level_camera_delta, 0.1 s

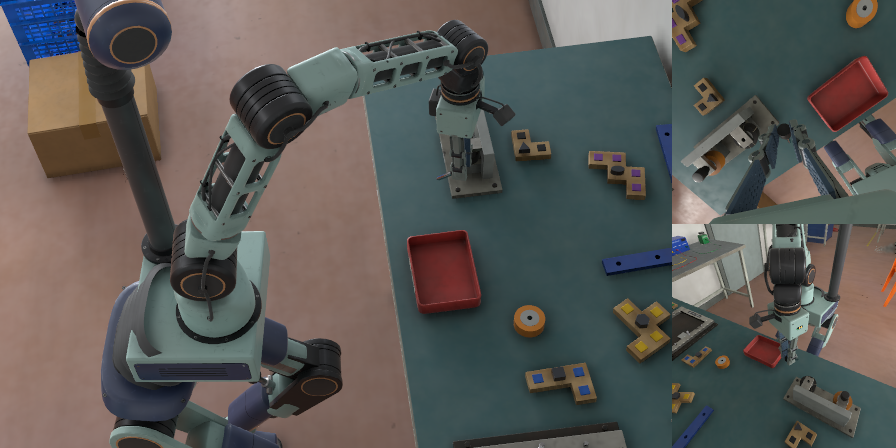R 109 1504 1255, 3 100 -1, -30 0 -95, 21. Base. Camera 2455, -6 80 60, 100 7 0

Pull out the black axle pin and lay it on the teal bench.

R499513488505500518479
